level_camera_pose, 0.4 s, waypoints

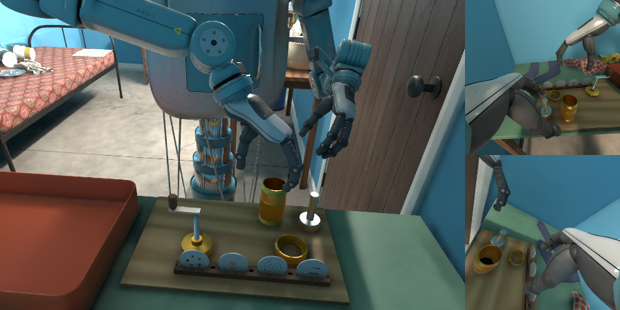R 66 302 461, 0 100 0, 83 0 -55, 81, tips 15 -1 125, 21 95 126, 4 95 125. L 186 313 606, -55 82 -14, -25 0 97, 74, tips 15 -2 125, 21 -91 126, 4 -92 125. Base. Camera 490, 2 51 86, 100 -3 0
R517576365500600500583500445081t500500500i500500500m500500500 L547578402445582486475500597074t500500500i500500500m500500500 B500500500

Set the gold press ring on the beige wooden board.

R517575365500600500583500445082 B526505558
